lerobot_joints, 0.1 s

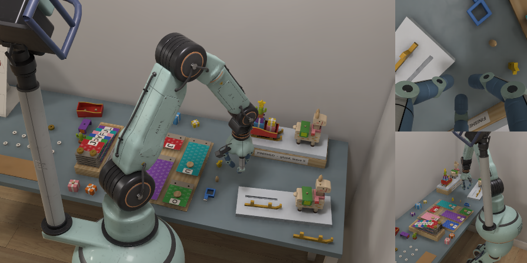R joints 39 23 121 10 31 -68, 305 -259 115, 0 0 -100, 93 36 0, 22, tips 0 -19 147, 17 9 146, -16 10 146. Torso joints 272. Base. Camera -800 -402 1354, 69 18 -70, 25 -97 -1
{"j1.pos": 38.6, "j2.pos": 22.6, "j3.pos": 120.8, "j4.pos": 9.9, "j5.pos": 30.8, "j6.pos": -68.1, "grip.pos": 15, "thumb_x.pos": 0.0, "thumb_y.pos": -19.1, "thumb_z.pos": 146.5, "index_x.pos": 16.6, "index_y.pos": 9.4, "index_z.pos": 146.5, "middle_x.pos": -16.3, "middle_y.pos": 9.6, "middle_z.pos": 146.4, "t1.pos": 271.7, "forward.pos": 0.0, "left.pos": 0.0, "turn_left.pos": 0.0}

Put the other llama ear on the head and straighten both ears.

{"j1.pos": 32.5, "j2.pos": 24.1, "j3.pos": 124.8, "j4.pos": 11.1, "j5.pos": 25.2, "j6.pos": -57.5, "grip.pos": 16, "thumb_x.pos": 0.0, "thumb_y.pos": -19.2, "thumb_z.pos": 146.5, "index_x.pos": 16.7, "index_y.pos": 9.4, "index_z.pos": 146.4, "middle_x.pos": -16.9, "middle_y.pos": 9.4, "middle_z.pos": 146.4, "t1.pos": 271.6, "forward.pos": 0.0, "left.pos": 0.1, "turn_left.pos": 0.0}
